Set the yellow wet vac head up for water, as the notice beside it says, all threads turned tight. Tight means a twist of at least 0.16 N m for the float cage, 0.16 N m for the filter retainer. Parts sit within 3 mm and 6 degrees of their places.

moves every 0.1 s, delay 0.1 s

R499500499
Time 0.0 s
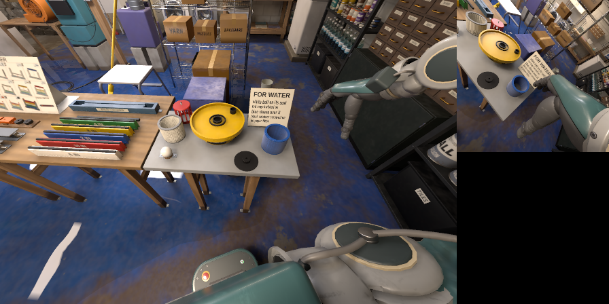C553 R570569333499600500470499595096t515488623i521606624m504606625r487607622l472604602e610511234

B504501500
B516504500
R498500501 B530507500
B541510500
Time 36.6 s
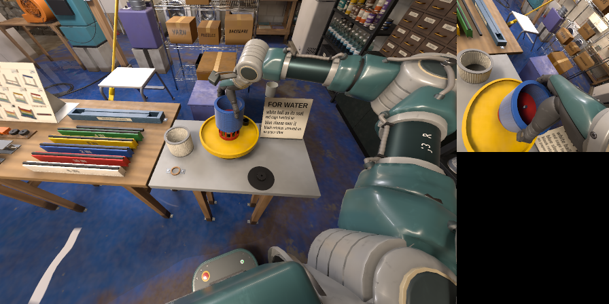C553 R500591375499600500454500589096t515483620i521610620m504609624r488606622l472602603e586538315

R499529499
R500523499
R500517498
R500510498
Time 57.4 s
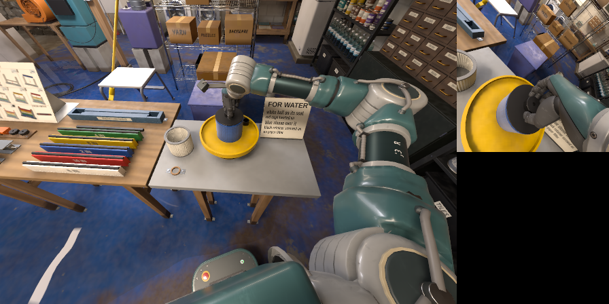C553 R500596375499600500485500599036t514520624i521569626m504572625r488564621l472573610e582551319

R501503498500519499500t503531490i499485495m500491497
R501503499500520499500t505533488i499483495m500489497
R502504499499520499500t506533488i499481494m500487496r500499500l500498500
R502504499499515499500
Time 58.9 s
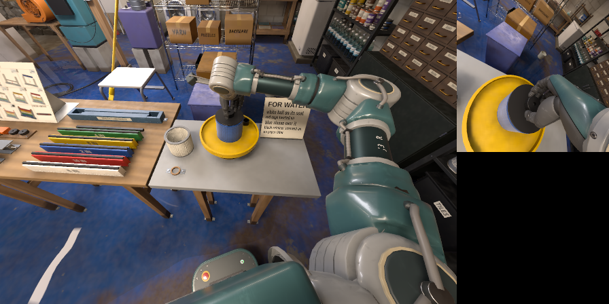C553 R500596375500600500523500597032t513524624i522569625m504573625r488564621l472567610e574551324

R500485498t500499500i500502500m500502500r500503500l500503500
R499472497t500499500i500502500m500502500r500503500l500503500
R499461494t500495500i500504500m500505500r500506500l500506500
R502459485t501490500i500510500m500510500r500515500l500515500e503481497
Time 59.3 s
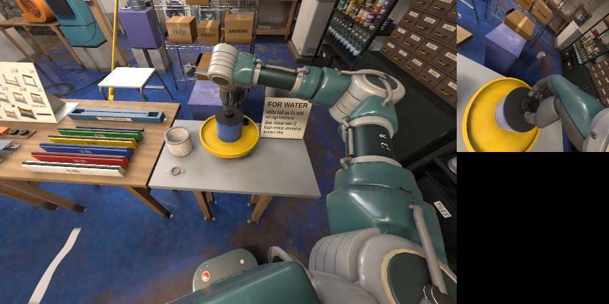C553 R500588375500600500523500597037t513521624i522571625m504576625r488567621l472570610e573549324

R506462475t502486500i499514500m500514500r500515501l500519499
R508471469t502484500i499517500m500516500r500518500l501517498
R508481467t501487500i499513500m500512500r500515500l501511497
R506490474500500499500m500505500l500506498
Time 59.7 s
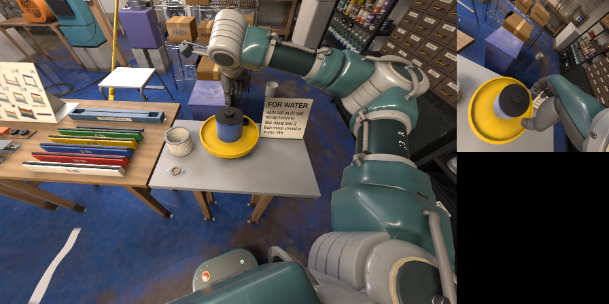C553 R503573364500600500523500597072t515505624i522589626m503593626r488588622l472592608e576542322

R503494484m501500500
R500498492i500501500
Rm500499500
hold
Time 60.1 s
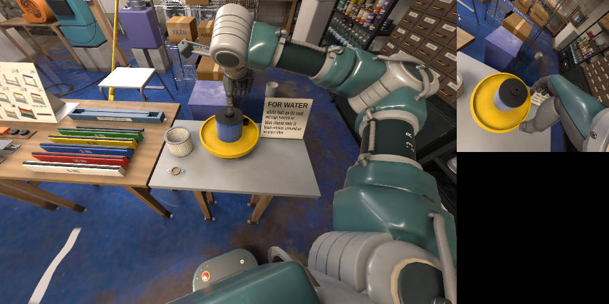C553 R504571359500600500523500597080t515499624i521594626m504595626r488595622l472596607e579541320

hold
hold
hold
hold
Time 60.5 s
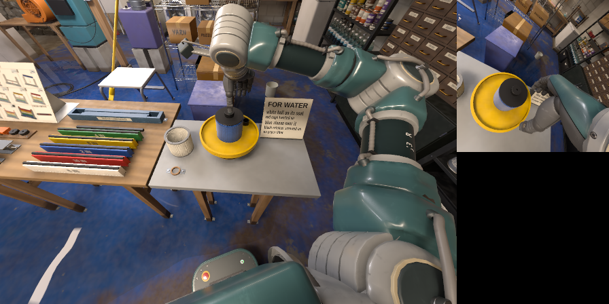C553 R504571359500600500523500597080t515499624i521594626m504595626r488595622l472596607e579541320

hold
hold
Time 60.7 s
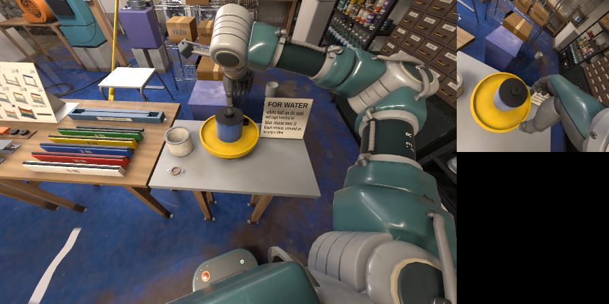C553 R504571359500600500523500597080t515499624i521594626m504595626r488595622l472596607e579541320

R500499498
done
